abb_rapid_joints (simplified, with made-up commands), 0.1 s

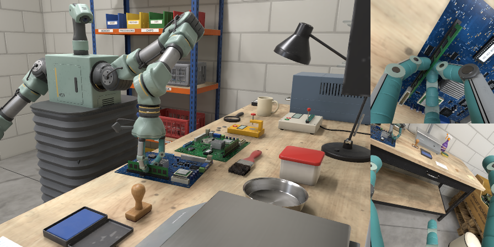R joints 32 25 7 123 -107 97 -141, 429 -119 202, 19 98 -7, 98 -20 -1, 142, tips 0 -82 147, 71 41 147, -71 41 147. L joints 6 122 -37 112 -82 58 -125, 297 557 28, 7 0 -100, -37 -93 -3, 0, tips 0 5 144, 9 -5 146, -4 -3 145. Torso joints 315. Camera 974 1078 383, -83 -49 -25, -51 86 1
T_ROB_R: MoveAbsJ [32.4,25.4,7.4,123.4,-106.5,97.5,-141.5], v10, fine, tool0;
T_ROB_R: g_MoveTo 142.1;
T_ROB_R: Set_thumb [0.0,-81.8,146.7];
T_ROB_R: Set_index [70.7,40.8,146.7];
T_ROB_R: Set_middle [-70.7,40.8,146.7];
T_ROB_L: MoveAbsJ [6.2,122.0,-37.1,112.2,-81.9,57.9,-125.2], v10, fine, tool0;
T_ROB_L: g_MoveTo 0.0;
T_ROB_L: Set_thumb [0.0,5.0,144.1];
T_ROB_L: Set_index [8.6,-4.9,145.6];
T_ROB_L: Set_middle [-4.4,-2.8,144.8];
Set_torso [315.3];

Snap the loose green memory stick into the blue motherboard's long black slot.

T_ROB_R: MoveAbsJ [32.6,25.3,7.1,123.2,-106.7,97.4,-141.4], v20, fine, tool0;
T_ROB_L: MoveAbsJ [4.8,120.4,-37.1,112.0,-83.4,56.6,-123.8], v80, fine, tool0;
T_ROB_L: g_MoveTo 55.3;
T_ROB_L: Set_thumb [0.0,-29.4,113.5];
T_ROB_L: Set_index [-33.4,19.1,94.7];
T_ROB_L: Set_middle [34.9,20.4,94.6];
